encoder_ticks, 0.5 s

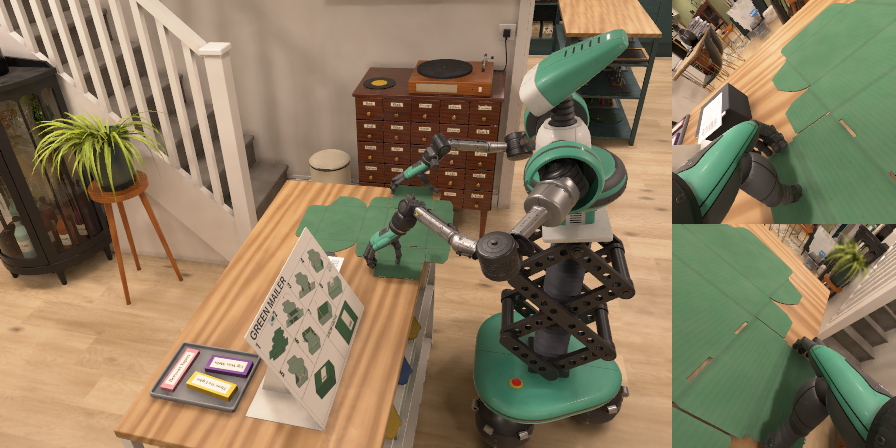R joints 26 43 -25 114 31 -79 32, 506 -219 803, -8 0 -100, 100 5 -8, 96, tips 15 -37 106, 21 130 107, 4 130 108, -13 131 105, -31 125 83. L joints 65 59 -68 109 47 -69 55, 530 227 820, -12 0 -99, -99 -5 12, 58, tips 15 -11 125, 21 -83 126, 4 -84 125, -12 -84 121, -28 -86 109. Torso joints 220. Base. Camera 248 1603 1884, 25 -80 -55, -96 -26 -6
2348,2540,1758,3350,2405,1154,2418,96,15,-37,106,21,130,107,4,130,108,-13,131,105,-31,125,83,2788,2718,1269,3286,2583,1259,2674,58,15,-11,125,21,-83,126,4,-84,125,-12,-84,121,-28,-86,109,220,0,0,2048

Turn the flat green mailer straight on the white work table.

2208,2596,1804,3510,2349,1105,2559,96,15,-37,106,21,130,107,4,128,109,-13,131,105,-31,125,83,2780,2744,1269,3316,2613,1291,2610,58,15,-10,125,21,-84,126,4,-83,125,-12,-84,121,-28,-86,109,220,0,0,2048
